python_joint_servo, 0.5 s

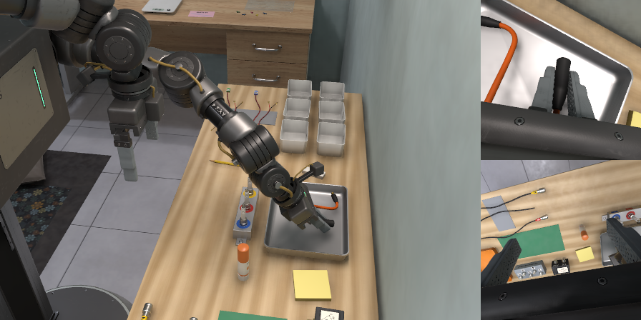R joints 155 12 -134 113 -41 49 -172, 436 -138 365, 0 0 -100, 0 100 0, 110. L joints 86 -10 -122 38 -53 -16 -19, 772 71 38, 62 18 -77, 28 -96 0, 17. Torso joints 699. Camera 714 -799 881, -12 78 -61, 99 15 -1
right.servo_j([2.708, 0.208, -2.341, 1.976, -0.718, 0.853, -3.010])
right.gripper.move(0.110)
left.servo_j([1.504, -0.181, -2.135, 0.669, -0.931, -0.285, -0.328])
left.gripper.move(0.017)
torso.move(0.699)

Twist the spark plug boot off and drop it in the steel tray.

left.servo_j([1.486, -0.176, -2.136, 0.693, -0.922, -0.312, -0.311])
left.gripper.move(0.000)
